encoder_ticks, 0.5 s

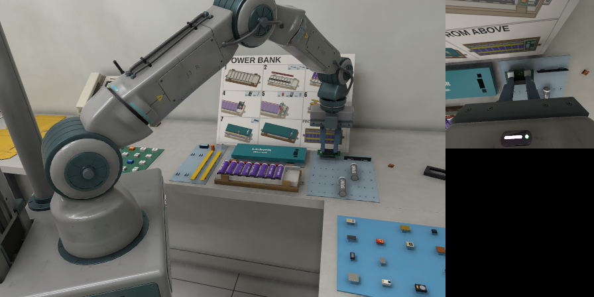R joints -19 56 10 70 -10 55 -32, 647 265 41, 0 0 -100, 88 -47 0, 24. Torso joints 526. Base. Camera 221 -528 501, 13 88 -46, 98 -19 -8
1837,2686,2165,2841,1930,2672,1686,24,526,0,0,2048

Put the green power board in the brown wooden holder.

1804,2574,2094,3013,2010,2605,1975,16,526,0,0,2048
